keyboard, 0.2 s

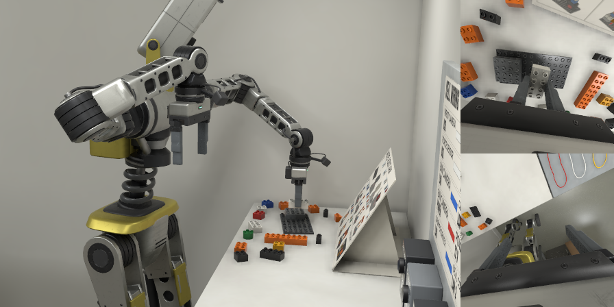R -85 317 1451, 0 100 0, -40 0 -91, 110. L 227 605 2063, -1 100 0, -13 0 -99, 31. Base. Camera 687, 0 21 98, 100 -1 0

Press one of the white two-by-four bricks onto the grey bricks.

L> a2 f1 w47 q4 x11
